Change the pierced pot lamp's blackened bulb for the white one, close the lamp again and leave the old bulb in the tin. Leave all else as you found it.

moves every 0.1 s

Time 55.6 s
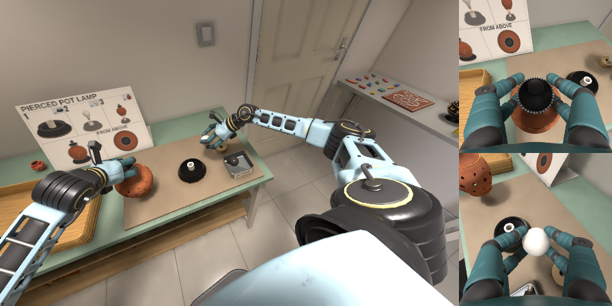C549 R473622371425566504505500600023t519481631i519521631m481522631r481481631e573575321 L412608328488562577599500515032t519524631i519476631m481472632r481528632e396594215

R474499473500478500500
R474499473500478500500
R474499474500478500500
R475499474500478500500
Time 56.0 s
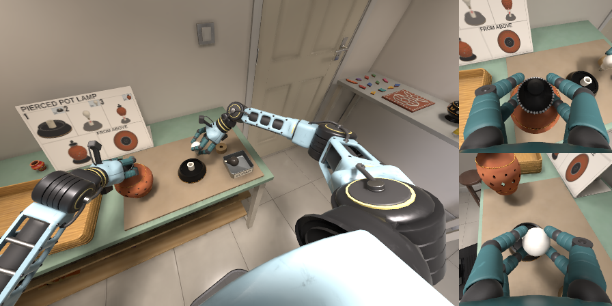C549 R464622362426566484479500598023t519481631i519521631m481522631r481481631e564578323 L412608328488562577599500515032t519524631i519476631m481472632r481528632e396594215

R478502477500480500500
R483507482500485500500
R490509488500491500500
R495507493
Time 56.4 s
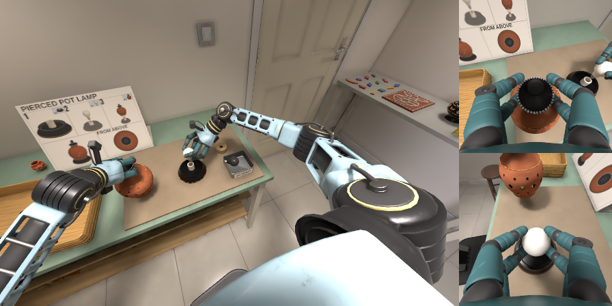C549 R458624356431565470460500592023t519481631i519521631m481522631r481481631e556580324 L412608328489562577599500515032t519524631i519476631m481472632r481528632e396594215

hold
hold
hold
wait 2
R500500498500500498500
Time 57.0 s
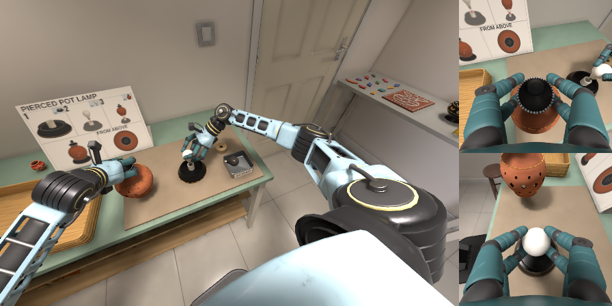C549 R457625355431566469459500591023t519481631i519521631m481522631r481481631e555580324 L412608328489562577599500515032t519524631i519476631m481472632r481528632e396594215

R499502498501500497500
R499505498501500497500
R499507499
R500508499
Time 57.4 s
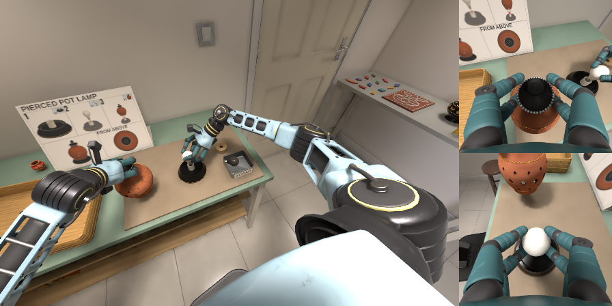C549 R457627355433568470459501591023t519481631i519521631m481522631r481481631e554580325 L412608328489562577599500515032t519524631i519476631m481472632r481528632e396594215

R500508499
R501508499
R501508498
hold
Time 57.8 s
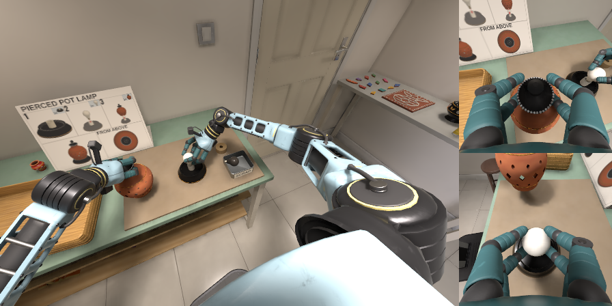C549 R457630355433568470459500591023t519481631i519520631m481522631r481481631e553582324 L412608328489562577599500515032t519524631i519476631m481472632r481528632e396594215

hold
R500501498t500509497i501487496m501487496
Rt500510497i501485495m501485495r501512496
Rt499511496i501484494m501483494r501514495
Rt499511496i501483494m501483494r501515495
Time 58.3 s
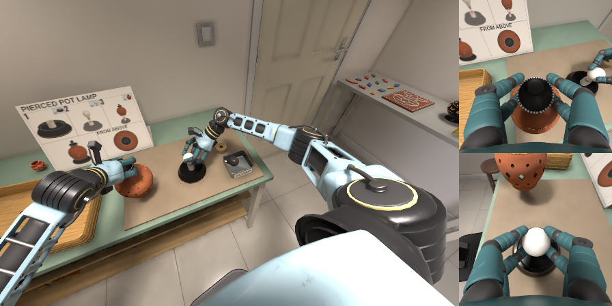C549 R457630355433568470459500591022t519482631i519520631m481522631r481481631e553582324 L412608328489562577599500515032t519524631i519476631m481472632r481528632e396594215

R500501497500504499500i501483494m501483494r501515495
R500501497500511499500i501484494m501483494
R500501496500519499500i501484494m501483494
R500501496500523500500
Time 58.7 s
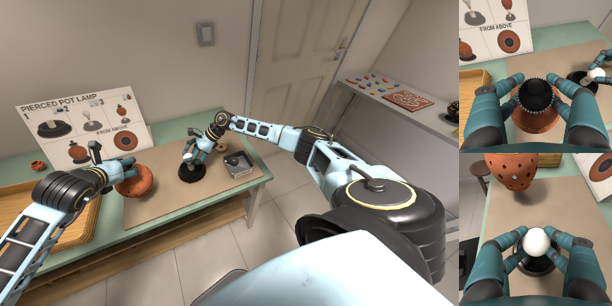C549 R456630355430568480472500596022t519482631i519520631m481522631r481481631e557582324 L412608328489562577599500515032t519524631i519476631m481472632r481528632e396594215

R501501496500524500500
R500501496500524500500
R500501496499524500500
R500501496499525500500
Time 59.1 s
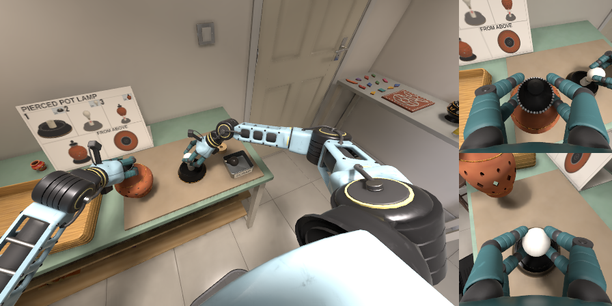C549 R456630355427568500500500600022t519482631i519520631m481522631r481482631e564580323 L412608328489562577599500515032t519524631i519476631m481472632r481528632e396594215

R500501496499525500500
R499501496500525500500
R499501496500524500500
R499501496500524500500
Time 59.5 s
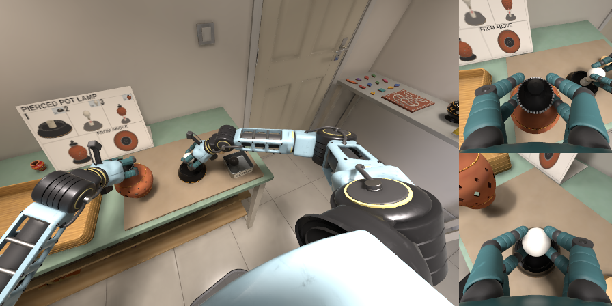C549 R456630355430568521529500596022t519482631i519520630m481522631r481482631e567580322 L412608328489562577599500515032t519524631i519476631m481472632r481528632e396594215

R499501496500524500500
R499501496500525500500
R499501497500525500500
R499501497500526501500
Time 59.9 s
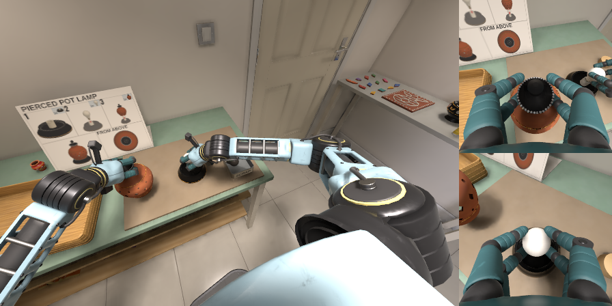C549 R456630355439568539554500584022t519482631i519520631m481522631r481482631e566585320 L412608328489562577599500515032t519524631i519476631m481472632r481528632e396594215

R499500498500521501500
R500500498500514501500
hold
R500500499500502500500
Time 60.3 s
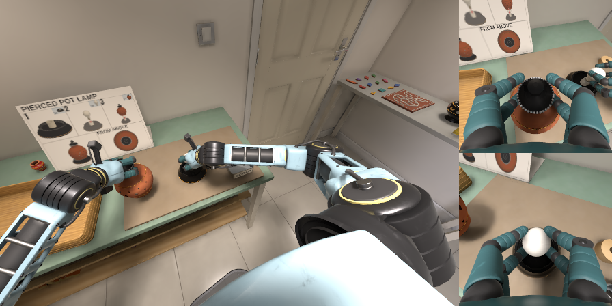C549 R456630355445568549567501575022t519482631i519520630m481522631r481482631e563589318 L412608328489562577599500515032t519524631i519476631m481472632r481528632e396594215

hold
Ri501484495m501483494r501514495
Rt499508497i501488496m501487496r501511496
Rt500503499i500496499m500496499r500504499
Rt500499500i500501500m500501500r500499500
Rt500497500i500503500m500503500r500497500
Rt500495500i500505500m500505500r500495500
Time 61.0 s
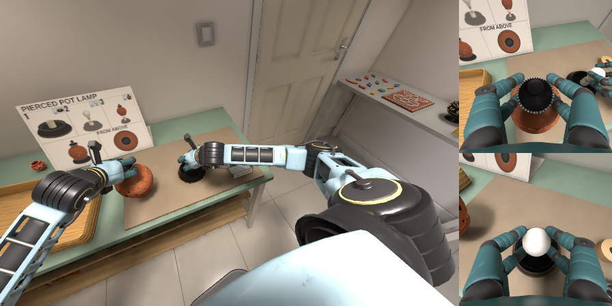C549 R456631355445568548566501575027t519479631i519523631m481524631r481480631e562589318 L412608328489562577599500515032t519524631i519476631m481472632r481528632e396594215

Rt500490500i500508500m500508500r500490500
Rt500491500i500508500m500506500r500491500
Rt500495500i500503500m500502500r500495500
R501499499499500499500t500499500m500499500
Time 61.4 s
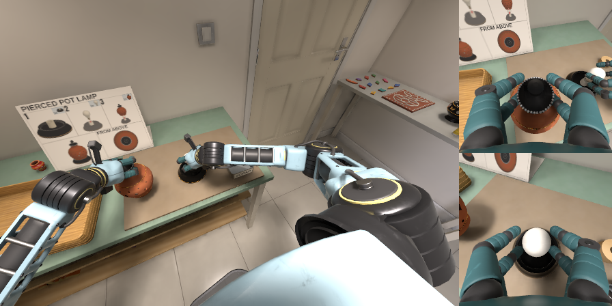C549 R456631355445568548567501575043t519470631i519530631m481530631r481471631e562589318 L412608328489562577599500515032t519524631i519476631m481472632r481528632e396594215

R500499499494500494500
R499498500489500488500
R499497500486500483500
R499497501484500481500
